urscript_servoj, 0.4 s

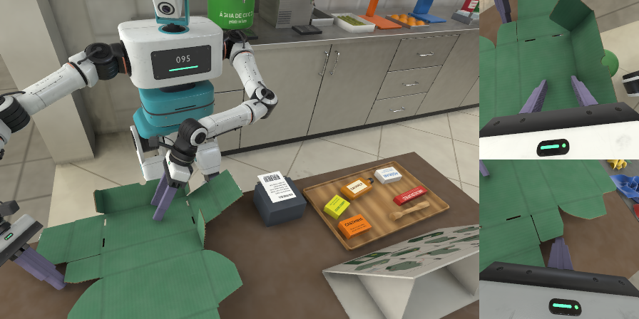R joints 62 66 -62 57 -61 61 -81, 605 -472 824, 52 47 -71, 79 -58 20, 0. L joints 73 -4 -79 73 -109 64 -28, 482 -214 820, 14 -52 -84, -96 13 -24, 62. Torso joints 270. Base. Camera 1042 -278 1502, -64 38 -67, 46 89 6
servoj([1.0788, 1.1498, -1.0851, 1.0007, -1.0629, 1.0689, -1.4122]) # right
rq_move(255) # right
servoj([1.2805, -0.0638, -1.3734, 1.2746, -1.8977, 1.1153, -0.4879]) # left
rq_move(131) # left
set_torso([0.270])
set_base([0.000, 0.000, 0.0000])

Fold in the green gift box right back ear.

servoj([1.2691, 0.9901, -1.1538, 0.7744, -1.1868, 1.3426, -1.2755]) # right
servoj([1.3022, -0.2204, -1.2770, 0.8438, -1.6348, 1.2738, -0.7270]) # left
rq_move(132) # left
set_base([0.000, 0.000, -0.0003])
